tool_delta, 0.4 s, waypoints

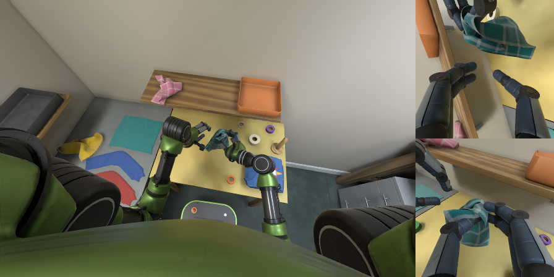R 87 661 363, -27 32 91, 91 -21 34, 0, tips 0 -4 142, 12 6 145, -12 5 144. L -16 655 371, 54 62 57, -45 78 -43, 28, tips 0 23 145, 12 -22 146, -12 -22 146. Base. Camera 957, 0 89 46, 100 0 0

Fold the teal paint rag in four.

R502501499500499500500t500515492i500487494m500488494 L497504498501500496502t500502500i500498500m500498500 B500500500
